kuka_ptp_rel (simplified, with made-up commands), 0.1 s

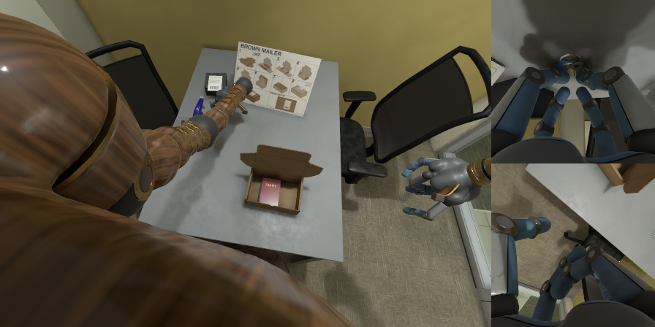R joints 64 95 -114 117 97 -57 29, 557 -279 334, -6 26 -96, 96 29 3, 103, tips 0 -60 179, -25 0 113, 0 63 179, 14 0 154. L joints 28 37 -28 38 -21 -71 50, 722 606 26, -3 59 -81, -68 -61 -42, 22, tips 0 20 179, 21 0 178, 0 -21 179, -21 0 179. Torso joints 530. Base. Head 32 64. Camera 91 32 1004, 38 24 -90, 53 -85 0

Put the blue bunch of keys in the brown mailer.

R: GRIP(103.3)
L: PTP_REL {A1 -0.26, A2 -0.57, A3 -0.02, A4 1.06, A5 -0.14, A6 -0.74, A7 0.21}
L: GRIP(23.4)
